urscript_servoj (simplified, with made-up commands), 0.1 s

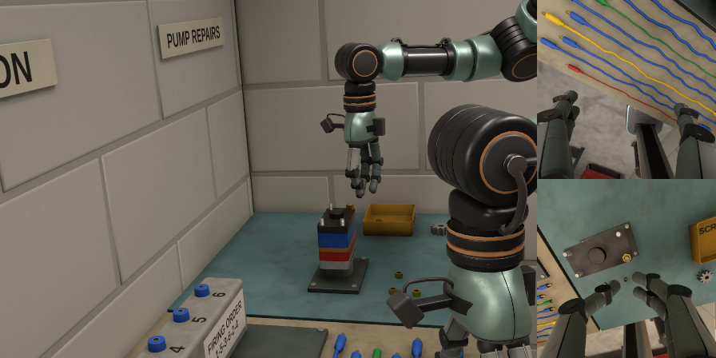R joints 1 40 95 41 -95 136, 425 -447 173, 0 1 -100, -67 -74 0, 16, tips 0 -17 146, 12 16 147, -12 16 147. L joints 24 0 77 0 -101 90, 545 237 163, 0 0 -100, 0 -100 0, 126, tips 0 75 145, 12 -74 147, -12 -74 147. Torso joints 897. Base. Camera 789 687 521, -15 -95 -26, -98 18 -8
right: servoj([0.0242, 0.7040, 1.6556, 0.7124, -1.6589, 2.3670])
right: rq_move(223)
right: set_thumb([0.000, -0.017, 0.146])
right: set_index([0.012, 0.016, 0.147])
right: set_middle([-0.012, 0.016, 0.147])
left: servoj([0.4186, -0.0010, 1.3482, -0.0024, -1.7664, 1.5708])
left: rq_move(0)
left: set_thumb([0.000, 0.075, 0.145])
left: set_index([0.012, -0.074, 0.147])
left: set_middle([-0.012, -0.074, 0.147])
set_torso([0.897])
set_base([0.000, 0.000, 0.0000])

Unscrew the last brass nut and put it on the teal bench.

right: servoj([0.0851, 0.6906, 1.5781, 0.6899, -1.6651, 2.7649])
set_base([0.000, 0.000, -0.0001])
